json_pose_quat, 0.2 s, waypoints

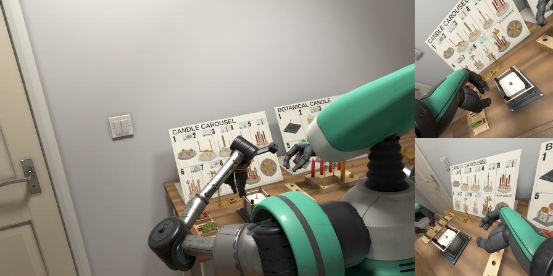R 597 -131 993, -14 76 -64, 98 18 1, 24, tips 15 27 124, 24 66 126, 7 67 125, -10 40 66, -22 39 60. L 544 100 981, 0 0 -100, -100 2 0, 16, tips 15 -31 125, 24 -62 126, 7 -62 126, -10 -40 66, -21 -39 60. Base. Camera -393 475 1561, 89 -27 -35, -32 -94 -9
{"right": {"position": [0.597, -0.131, 0.993], "rotation": [0.325, -0.578, -0.697, -0.274], "gripper": 0.024, "thumb": [0.015, 0.027, 0.124], "index": [0.024, 0.066, 0.126], "middle": [0.007, 0.067, 0.125], "ring": [-0.010, 0.040, 0.066], "little": [-0.022, 0.039, 0.060]}, "left": {"position": [0.544, 0.100, 0.981], "rotation": [0.000, 0.700, -0.714, -0.002], "gripper": 0.016, "thumb": [0.015, -0.031, 0.125], "index": [0.024, -0.062, 0.126], "middle": [0.007, -0.062, 0.126], "ring": [-0.010, -0.040, 0.066], "little": [-0.021, -0.039, 0.060]}, "base": [0.000, 0.000, 0.000]}

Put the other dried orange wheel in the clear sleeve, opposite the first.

{"right": {"rotation": [0.324, -0.577, -0.698, -0.272], "gripper": 0.025, "ring": [-0.010, 0.041, 0.066], "little": [-0.021, 0.040, 0.059]}, "left": {"position": [0.579, 0.141, 0.971], "rotation": [0.000, 0.700, -0.714, 0.003], "little": [-0.022, -0.039, 0.059]}}
